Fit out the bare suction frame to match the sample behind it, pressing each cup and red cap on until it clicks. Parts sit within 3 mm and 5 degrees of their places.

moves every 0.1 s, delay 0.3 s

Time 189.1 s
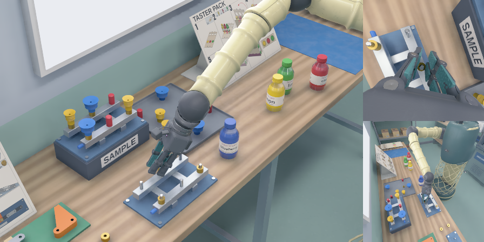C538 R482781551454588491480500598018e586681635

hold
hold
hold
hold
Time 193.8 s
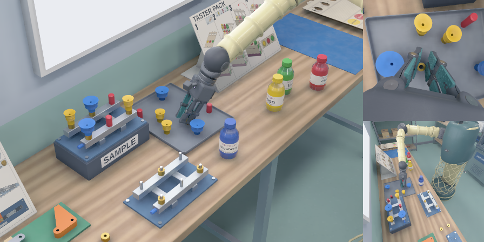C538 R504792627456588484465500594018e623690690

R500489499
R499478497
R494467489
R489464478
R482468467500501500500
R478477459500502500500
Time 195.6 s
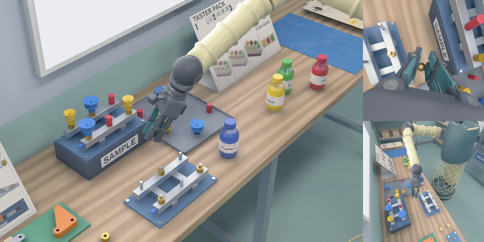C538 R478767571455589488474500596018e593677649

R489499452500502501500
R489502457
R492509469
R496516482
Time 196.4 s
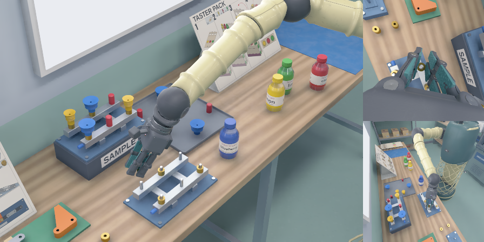C538 R468768535454588490477500597018e581682617

hold
hold
hold
R500502500
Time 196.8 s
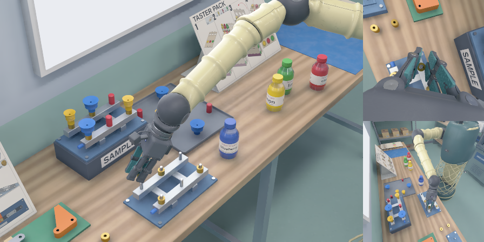C538 R468771535454588489477500597018e580684617

R500504500
R500506500
R500507500
R500510500
R500512500
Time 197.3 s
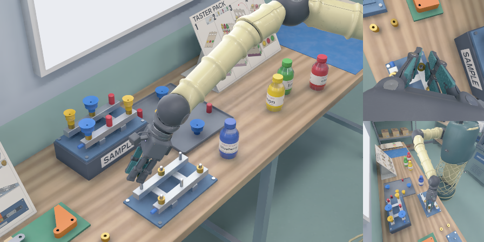C538 R468772535454588489477500597018e580684617

R500512500
R500510499
R500508499
R500506500
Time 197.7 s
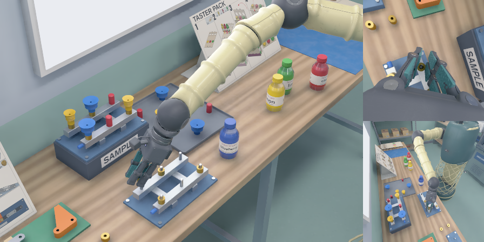C538 R468777535454588489477500597018e580687616

R500503500
hold
hold
R500500500500500500516
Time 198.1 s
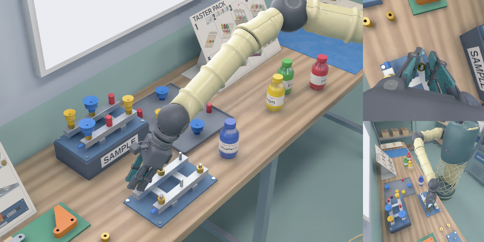C538 R468780535454588489477500597018e579689616

hold
hold
hold
hold
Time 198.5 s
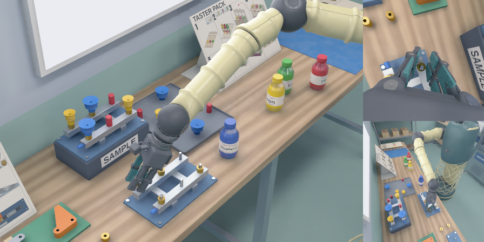C538 R468781535454588489477500597033e579689616

hold
R500488500
R501477502
R506468512500501500500
R512467523500502500496
R517475537500504499500
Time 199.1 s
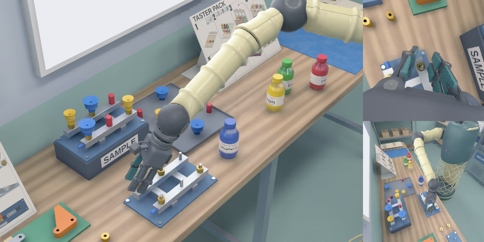C538 R468779535454588489477500597035e579688616

R522486546500505499500
R524495550500506499500
R524498551500507500500
R522499551500507500500
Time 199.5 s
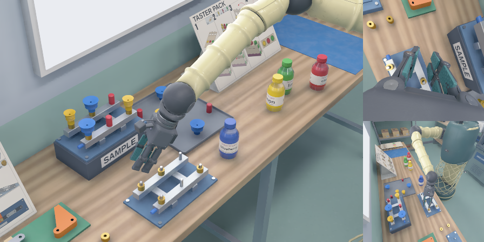C538 R473766544454588491481500598031e584677626

R520500552500508499500
R514499553500508499500
R507500554500508499500
R499500555500508499500
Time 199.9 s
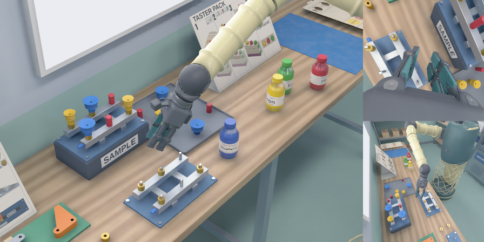C538 R483765566452588495490500600031e593669644

R491500554500508499500
R483499552501508500500
R478499549501508500500
R473500547500508500500
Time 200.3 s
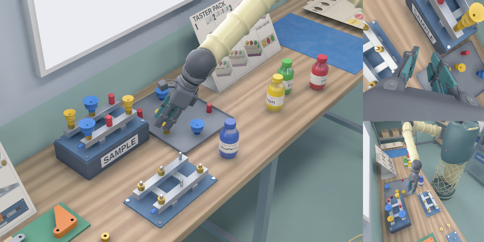C538 R486764589453588501502500600031e601667657

R470501545500507500500
R468504545501507500500
R469508542501506500500
R472516537500505501500
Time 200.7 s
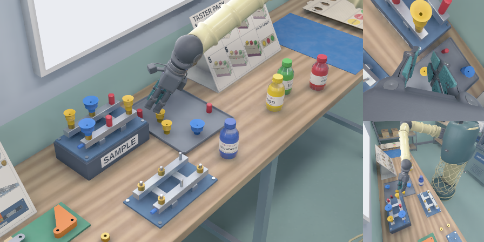C538 R477764611454588506514500599031e603671662

R477523531500503501500
R485527520
R492526509501501501500
R498520501
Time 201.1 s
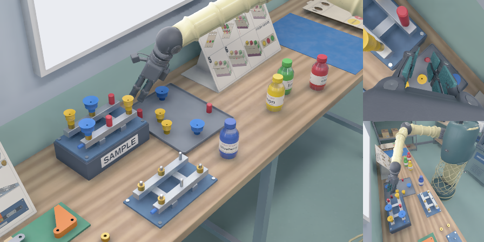C538 R464768630455589510523501597031e599681661

R500512499
R500505500
R500501500
hold
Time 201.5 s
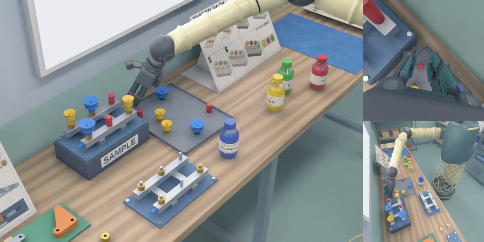C538 R460779636455589511524500597031e596689659

hold
hold
hold
R501504501
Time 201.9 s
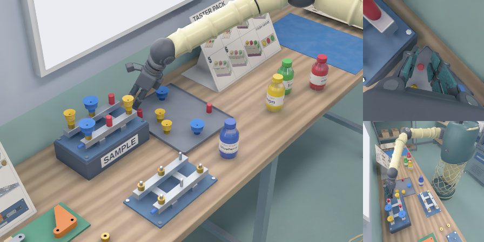C538 R460780636455588512525500597031e596690659

R503509501
R502516501
R501521501
R500521500
R500515500
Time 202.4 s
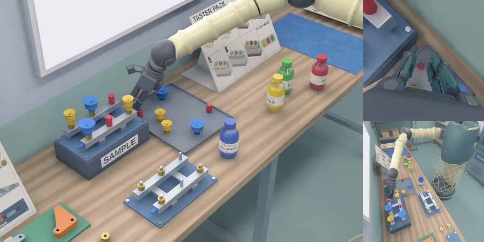C538 R461783636455588511525500597031e596691660

R500507499
hold
hold
R500500500500500500469
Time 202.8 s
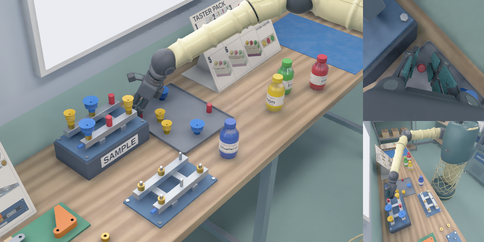C538 R461791637455588512525500597031e595696659

hold
hold
hold
hold
hold
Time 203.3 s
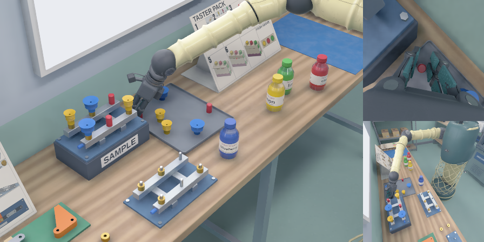C538 R461791637455588512524500597019e595696659

R501488499
R504476496
R513467485500499500500
R524469473500497500500
R531474465500495500500
